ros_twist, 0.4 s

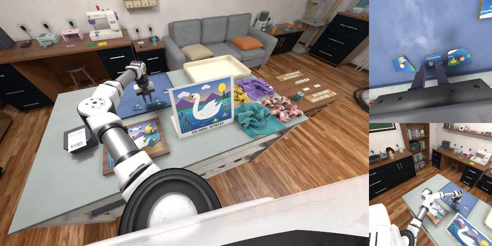R 891 92 51, 0 0 -100, 19 -98 0, 24. Base. Camera 242 -16 612, 59 -13 -80, -21 -98 0

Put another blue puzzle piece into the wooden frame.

twist: {linear: {x: 0.000, y: 0.000, z: -0.054}, angular: {x: 0.00, y: 0.00, z: 0.00}}
gripper: {position: 0.000}
cmd_vel: {linear: {x: 0.000, y: 0.000}, angular: {z: 0.000}}
